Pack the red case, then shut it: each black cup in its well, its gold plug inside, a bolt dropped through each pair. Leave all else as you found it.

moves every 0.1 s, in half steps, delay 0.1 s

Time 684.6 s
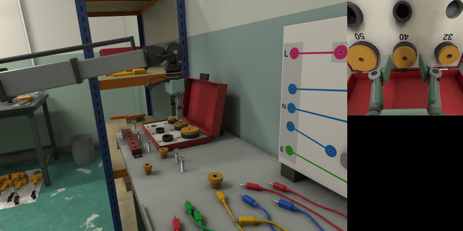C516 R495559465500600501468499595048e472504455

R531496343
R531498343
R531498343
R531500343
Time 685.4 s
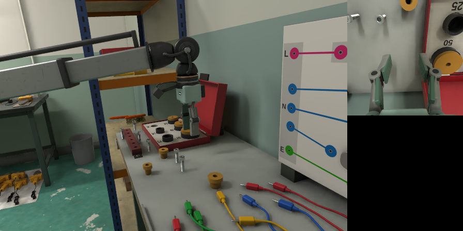C516 R505558415500600501468499595048e480504414

R531508343
R531512346
R529516347
R527520363
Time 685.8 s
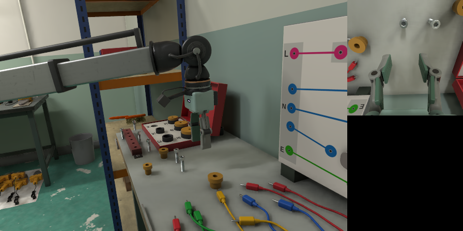C516 R510559392500600501468499595048e485505393

R522522385
R516522417
R510520449
R506514472
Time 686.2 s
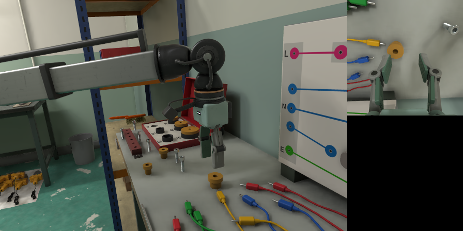C516 R514562374500600501468499595048e489508376

hold
hold
R500502500
hold
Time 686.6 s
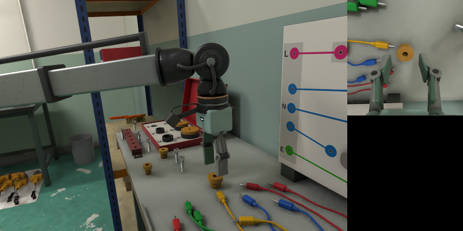C516 R515564369500600500468500595048e490509373

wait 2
R500510500
R500518500
R500528500
R500532500
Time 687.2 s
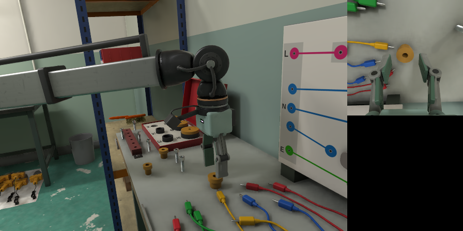C516 R515566369500600500468500595048e490510373

R500528500
R500522500
hold
R500506500
